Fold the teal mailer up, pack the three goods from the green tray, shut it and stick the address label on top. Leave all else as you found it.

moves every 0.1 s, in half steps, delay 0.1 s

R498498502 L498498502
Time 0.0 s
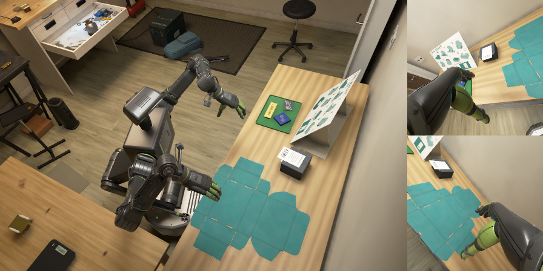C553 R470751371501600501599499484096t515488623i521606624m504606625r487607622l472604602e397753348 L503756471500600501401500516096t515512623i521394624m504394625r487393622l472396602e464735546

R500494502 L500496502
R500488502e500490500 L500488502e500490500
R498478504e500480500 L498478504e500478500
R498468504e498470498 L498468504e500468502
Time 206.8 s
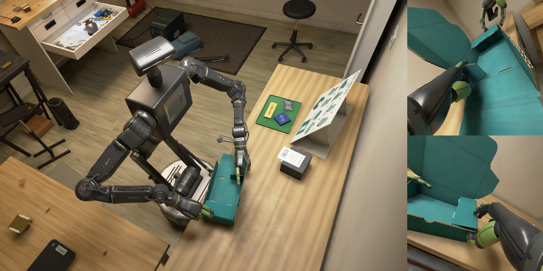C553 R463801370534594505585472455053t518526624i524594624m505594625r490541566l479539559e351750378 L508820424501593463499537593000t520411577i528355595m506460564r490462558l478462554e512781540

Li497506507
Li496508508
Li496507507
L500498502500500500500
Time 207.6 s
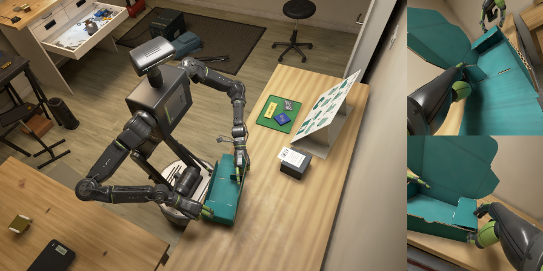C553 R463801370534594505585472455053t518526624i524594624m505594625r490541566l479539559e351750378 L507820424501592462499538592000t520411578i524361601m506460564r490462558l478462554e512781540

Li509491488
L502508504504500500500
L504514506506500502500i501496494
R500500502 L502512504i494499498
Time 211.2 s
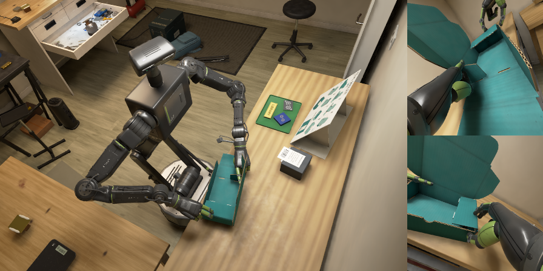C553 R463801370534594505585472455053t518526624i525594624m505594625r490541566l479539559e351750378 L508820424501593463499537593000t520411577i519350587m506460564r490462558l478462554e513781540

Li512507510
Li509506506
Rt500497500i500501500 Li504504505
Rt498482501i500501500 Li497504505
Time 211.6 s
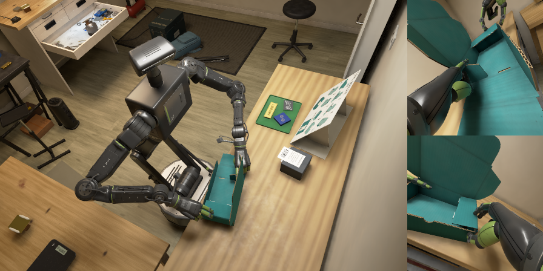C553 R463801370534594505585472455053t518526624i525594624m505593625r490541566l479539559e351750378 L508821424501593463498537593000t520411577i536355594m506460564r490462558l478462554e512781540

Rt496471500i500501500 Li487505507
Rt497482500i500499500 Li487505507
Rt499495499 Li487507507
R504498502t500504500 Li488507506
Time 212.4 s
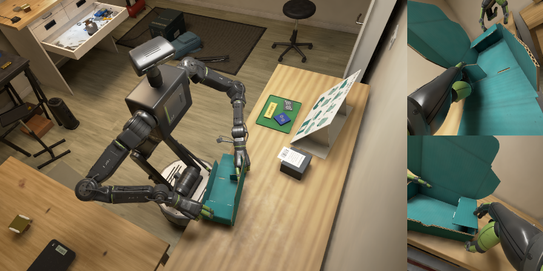C553 R463801370534594505585472455072t515507624i525594624m505594625r490541566l479539559e351750378 L508820424501593463499537593000t520411577i523356597m506460564r490462558l478462554e512781540

Li512504505
hold
hold
hold
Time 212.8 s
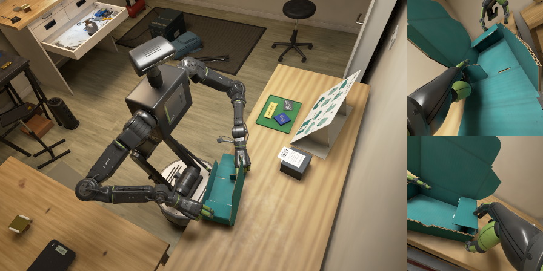C553 R463801370534594505585472455072t515507624i525594624m505594625r490541566l479539559e351750378 L508820424501593463498537593000t520411577i535355595m506460564r490462558l478462554e512781540

Rm501500500
hold
Re496518508 L502516504506500500500
Re494546520
Re494560528
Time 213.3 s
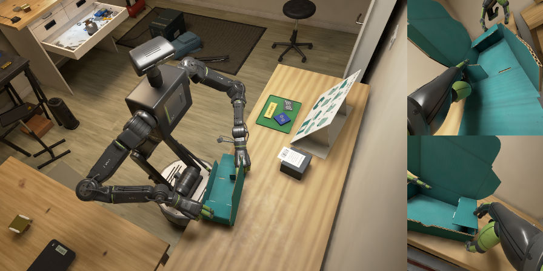C553 R463801370534594505585472455072t515507624i525593624m505594625r490541566l479539559e350754380 L508820424500593463498537593000t520411577i535356595m506460564r490462558l478462554e513781540

Re498564532
R504498502e502570536
Re507572538
R504498504e513574542
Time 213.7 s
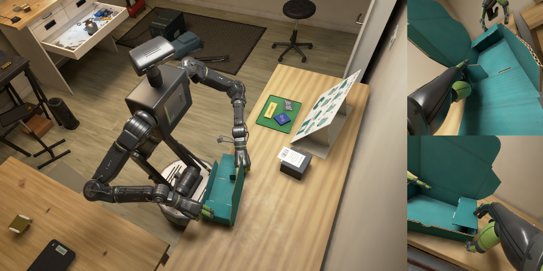C553 R463801369534594505585472454072t515507624i525593624m505593625r490541566l479539559e351770388 L508820424500593463498537593000t520411577i535356595m506460564r490462558l478462554e513781540

R502498504500498498500e517570544
Re514546530
hold
Rm501500500
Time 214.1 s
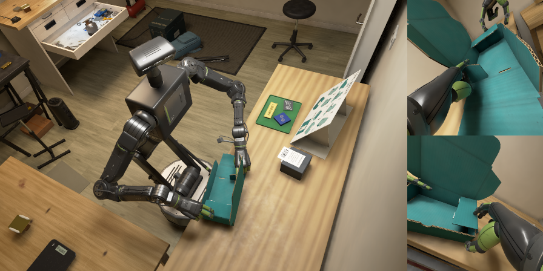C553 R463801370535594505584471455072t515507624i525593624m505594625r490541566l479539559e354780394 L508820424500593463498537593000t520411577i535356595m506460564r490462558l478462554e513781540

hold
hold
R512498500500498502500
R520498496500496502500
R524498494500494500500
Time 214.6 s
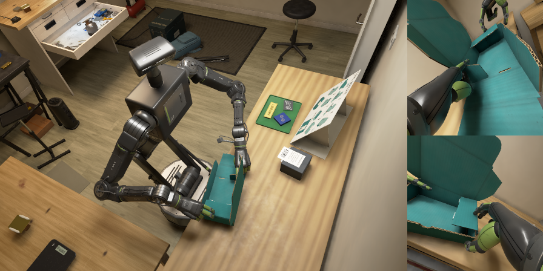C553 R465801369534594506585472456071t515507624i525593624m504593625r490541566l479539559e356779392 L508820424500593463498537593000t520411577i535356595m506460564r490462558l478462554e513781540

R522500494500494500500
R514502496t501501501
R506506500500496500500t502503501
R504510506t502504501 Li488499499
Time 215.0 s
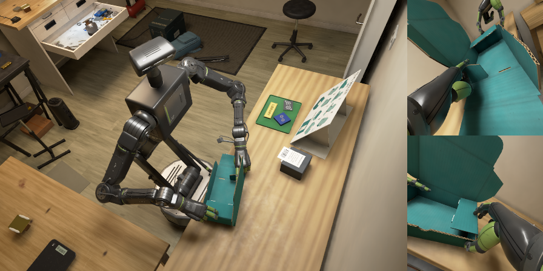C553 R468801368534594507586472458072t515506624i525594624m504593625r490541566l479539559e358778389 L508820424500593463498537593000t520411577i535356595m506460564r490462558l478462554e513781540

R504512508t502505500 Li488497496
R504510508502498502500t502503500 Li488496495
Rt502501500 Li489502501
Li493507508
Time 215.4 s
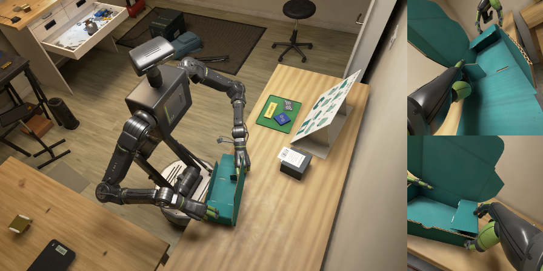C553 R468802369535594507587471459071t516509625i525594624m505594624r490541566l479539559e358779390 L508821424501593464498536593000t520411577i522350588m506460564r490462558l478462554e512781540

Li499511514
Rt501498500 L504508504i508510513
Rt501506500 Li511509511
Rt502509499 Li511511511
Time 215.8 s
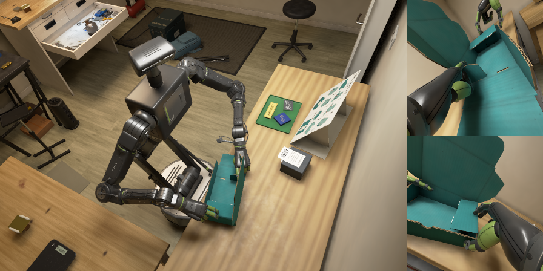C553 R468802369535593507586471459071t517508625i525594624m504594624r490541566l479539559e358779390 L508820424501593464498536593000t520411578i527356597m506460564r490462558l478462554e513781540

Li510511510
Rt501506500
Rt500502500
hold
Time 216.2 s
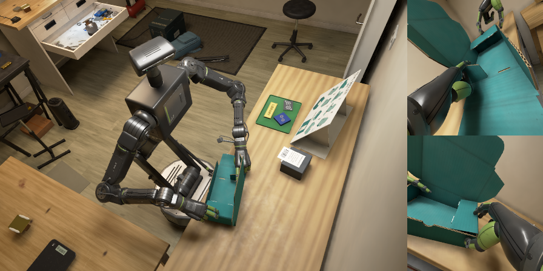C553 R468802369535593507586471459067t517513624i525594624m504594624r490541566l479539559e358779390 L508820424500593463498537593000t520411578i536361601m506460564r490462558l478462554e513781540

Rm501500501
Ri499500500
Ri500501500m501501501
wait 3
R502512504498498498500
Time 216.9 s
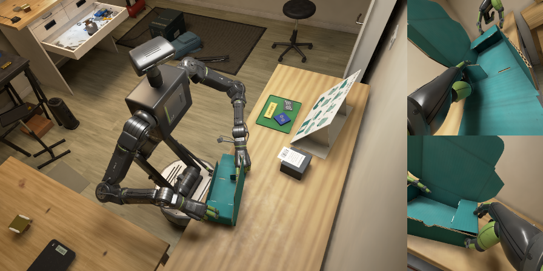C553 R468802369535593507586471459067t517513624i525595624m504595624r490541566l479539559e358779390 L508820424500593463498537593000t520411578i536361601m506460564r490462558l478462554e513781540

R502514504496500492500
R502512506498500494500
hold
R504508506m501499501
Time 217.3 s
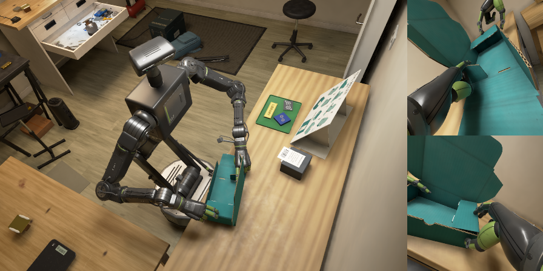C553 R468803369540592504584465460068t517513624i525595624m504596624r490541566l479539559e356781393 L508820424500593463497537593000t520411578i536361601m506460564r490462558l478462554e513781540

R506508508
hold
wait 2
Rt498488500m500499500
Rt498482499m500499500
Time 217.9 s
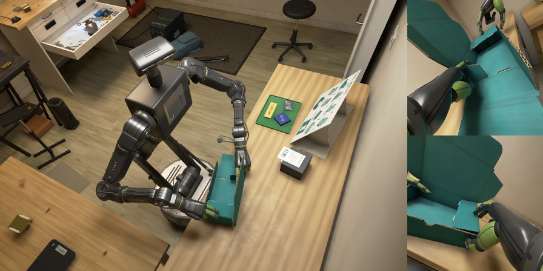C553 R468803369540591504584464460068t517513624i525595624m503596624r490541566l479539559e356782394 L508820424500593463498537593000t520411578i536361601m506460564r490462558l478462554e513781540

Rt498484499m501500500
R502506504t500498500m501500501
Rt501506500
Rt501508501
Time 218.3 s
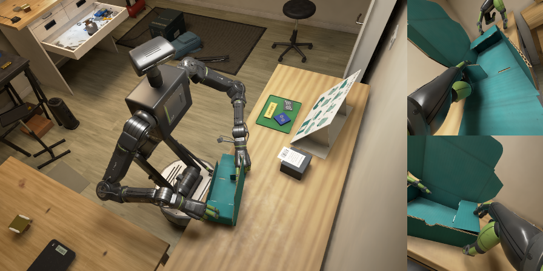C553 R468803369540591504584465460083t515498624i525595624m502596624r490541566l479539559e356782394 L508820424500593463498537593000t520411578i536361601m506460564r490462558l478462554e513781540

hold
hold
Rt500501500
hold
hold
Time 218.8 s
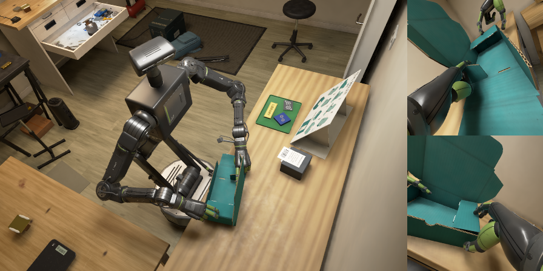C553 R468803369540591504584465460076t516505625i525595624m502596624r490541566l479539559e356782394 L508820424500593463498537593000t520411578i536361601m506460564r490462558l478462554e513781540

R500508502500488504500
R498508498500478504500
R498508496502474504500
R498508496502474504500
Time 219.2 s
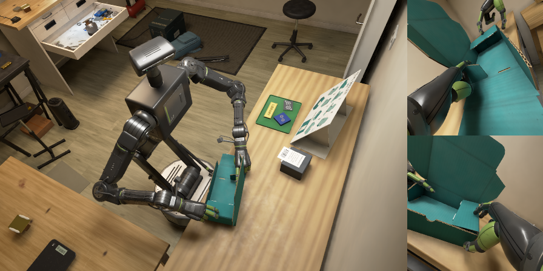C553 R468803369539592507588464468076t516505625i525595624m501597624r490541566l479539559e355777390 L508820424500593463498537593000t520411578i536361601m506460564r490462558l478462554e513781540

R498508496500474502500
R498508496500472502500
R498508496500472504500
R500508496500472504500
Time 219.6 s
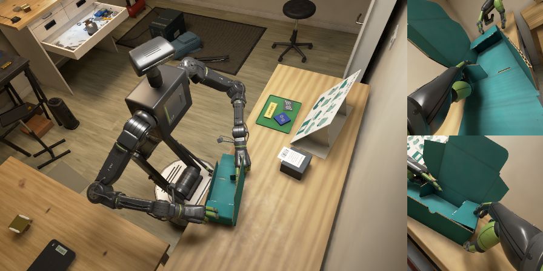C553 R467803366538591513592464485076t516505625i525595624m501597624r490541566l479539559e354768384 L508820424500593463498537593000t520411578i536361601m506460564r490462558l478462554e513781540

R500508498500472502500
R500508498500472502500
R500508498500472504500
R502508498500472504500
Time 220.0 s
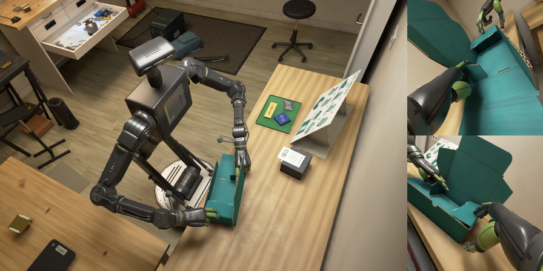C553 R466803364535591520593463505076t516505625i525595624m501596624r490541566l479539559e360769381 L508820424500593463498537593000t520411578i536361601m506460564r490462558l478462554e513781540

R502508500498472504500
R500508500498474502500
R500508504500482504500
hold
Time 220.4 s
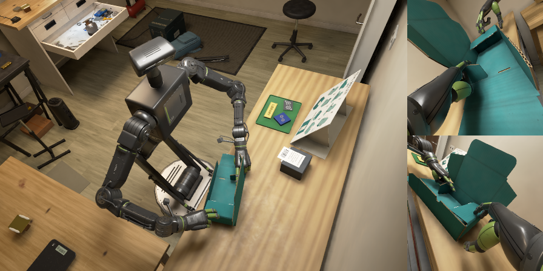C553 R467803362533591524591463519075t516505625i525596624m500595624r490541566l479539559e365771379 L508820424500593463498537593000t520411577i536361601m506460564r490462558l478462554e513781540

hold
Rt499507500
Rt499522500
Rt499526500
